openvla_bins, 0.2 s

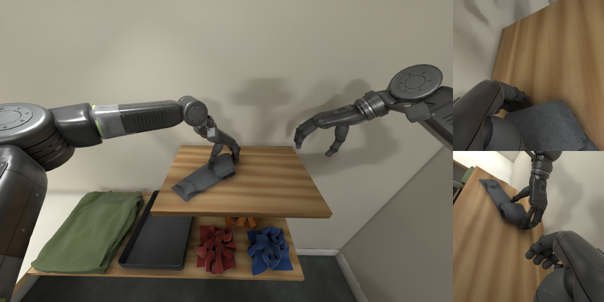R 259 -8 447, -13 78 61, -93 -31 20, 70, tips 14 4 124, 21 89 125, 4 89 126, -13 89 122, -27 89 109. L -10 40 549, -8 83 55, -88 20 -43, 94, tips 15 8 124, 21 -101 126, 4 -101 126, -13 -102 122, -28 -101 104. Base. Head 0 35. Camera 707, 0 -81 -58

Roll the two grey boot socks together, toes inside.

128 128 128 128 128 128 186 128 128 128 128 128 128 128 128 128 128 128 128 128 128 128 128 130 129 128 128 128 248 128 128 128 128 128 128 128 128 128 128 128 128 128 128 128 128 128 128 128 128
